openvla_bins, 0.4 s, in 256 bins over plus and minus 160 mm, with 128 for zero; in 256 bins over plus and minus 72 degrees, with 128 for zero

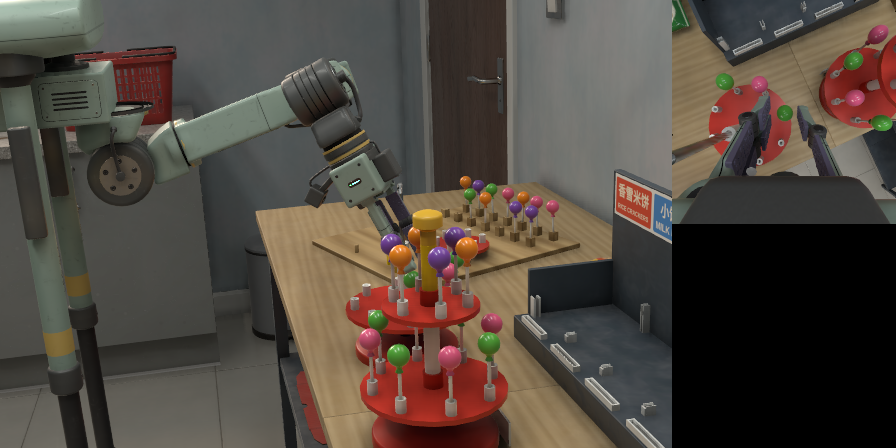R 95 40 1175, 50 86 11, -26 27 -93, 34. Base. Camera 544, -6 -96 -28

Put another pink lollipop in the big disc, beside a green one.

138 57 131 129 124 127 73 128 128 128
